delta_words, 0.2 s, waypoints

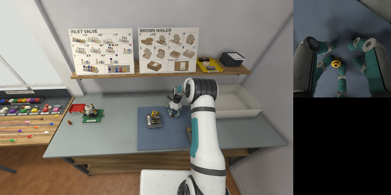R 237 828 637, 0 100 -2, 92 0 -39, 47, tips 0 -33 146, 31 -10 147, 19 26 147, -17 24 150, -28 -10 150. Base. Camera 857, 0 71 71, 100 0 0

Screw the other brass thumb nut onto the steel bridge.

R down 1 away 1 tipaway 0 close 2t500500500i500500500m500500500r503496499l504503500 B500500500
